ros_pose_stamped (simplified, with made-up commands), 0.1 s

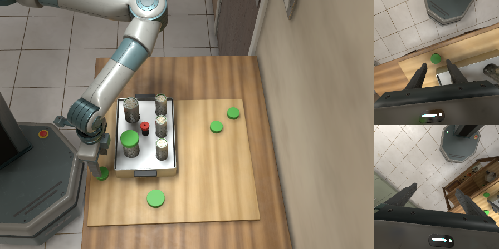R 441 -281 321, 0 0 -100, 0 100 0, 128. L 546 172 91, 0 1 -100, -64 77 1, 65. Base. Camera 1124 -74 1252, -37 39 -85, 68 73 4
right_pose: {position: {x: 0.4406, y: -0.2807, z: 0.3210}, orientation: {x: 0.000, y: -1.000, z: 0.000, w: 0.001}}
right_gripper: {position: 0.1280}
left_pose: {position: {x: 0.5461, y: 0.1723, z: 0.0909}, orientation: {x: -0.338, y: 0.941, z: 0.004, w: 0.002}}
left_gripper: {position: 0.0646}
base: {forward: 0.0000, left: 0.0000, turn_left: 0.000}

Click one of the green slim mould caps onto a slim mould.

right_pose: {position: {x: 0.4407, y: -0.2810, z: 0.3209}, orientation: {x: 0.000, y: -1.000, z: 0.000, w: 0.001}}
left_pose: {position: {x: 0.5451, y: 0.1682, z: 0.0615}, orientation: {x: -0.341, y: 0.940, z: 0.002, w: 0.004}}
base: {forward: 0.0001, left: -0.0001, turn_left: 0.000}
